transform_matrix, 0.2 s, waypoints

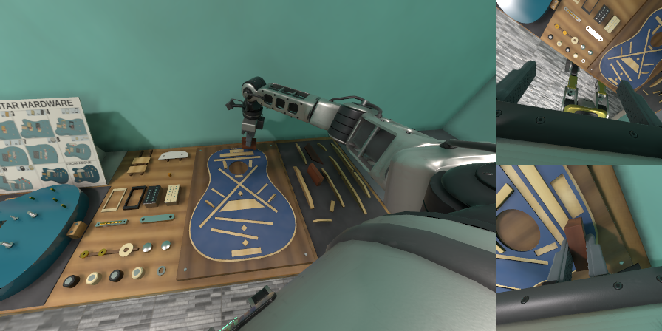R 559 -315 80, 9 2 -100, 74 -68 5, 19. L 458 159 497, 0 0 -100, 0 -100 0, 110. Base. Head -31 46. Camera 109 -41 492, 59 -35 -72, -51 -86 0
right matrix: 0.672 0.735 0.091 0.559 0.737 -0.676 0.023 -0.315 0.079 0.052 -0.996 0.080; gripper: 0.019
left matrix: 1.000 0.000 0.001 0.458 0.000 -1.000 0.000 0.159 0.001 0.000 -1.000 0.497; gripper: 0.110
base: 0.000 0.000 0.000
head: -0.539 0.810

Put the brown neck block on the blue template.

right matrix: 0.548 0.831 0.094 0.575 0.833 -0.552 0.033 -0.294 0.080 0.060 -0.995 0.076; gripper: 0.000
head: -0.537 0.808
